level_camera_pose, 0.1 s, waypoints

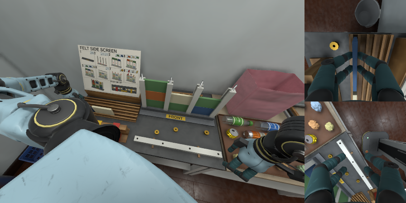R 287 424 67, 0 100 0, -65 0 -76, 42, tips 18 -29 131, 19 29 131, -19 29 131, -19 -29 131. L -489 586 422, 0 100 0, 18 0 98, 6, tips 19 10 130, 19 -11 130, -19 -11 130, -19 10 130. Base. Head 41 52. Camera 662, 0 79 61, 100 0 0
R572606267500600500435500424042t500500500i500500500m500500500r500500500 L378646355500600500518500598006t500500500i500500500m500500500r500500500 B500500500 E500500

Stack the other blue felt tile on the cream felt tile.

R572606267501600500436501423042r500499500 L378646356501600500518500598000t500494497i500511495m500511495r500489495 B499500500 E499500
